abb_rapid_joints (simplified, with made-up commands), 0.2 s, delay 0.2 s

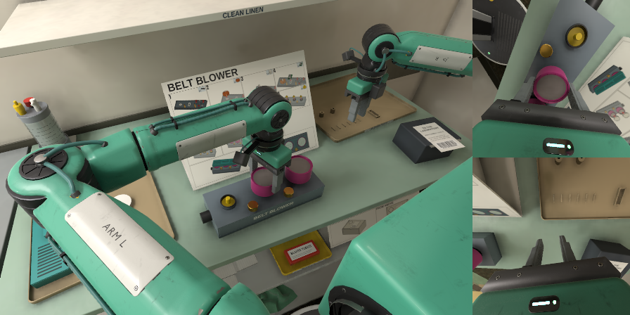R joints 81 67 -73 119 -89 99 49, 487 -338 120, -1 0 -100, 5 -100 0, 34. L joints 93 23 -92 116 92 -88 -167, 452 18 92, 0 0 -100, 98 18 0, 66. Torso joints 554. Base. Camera 95 294 610, 62 -35 -70, -52 -85 -4
T_ROB_R: MoveAbsJ [80.8,67.2,-73.0,119.3,-88.6,99.2,48.7], v10, fine, tool0;
T_ROB_R: g_MoveTo 34.2;
T_ROB_L: MoveAbsJ [93.1,23.4,-92.0,116.2,91.9,-87.9,-167.0], v10, fine, tool0;
T_ROB_L: g_MoveTo 66.4;
Set_torso [553.8];
Set_base [0.0,0.0,0.0];

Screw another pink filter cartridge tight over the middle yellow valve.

T_ROB_L: MoveAbsJ [93.6,23.3,-92.5,116.0,92.2,-87.5,-155.7], v10, fine, tool0;
T_ROB_L: g_MoveTo 77.4;
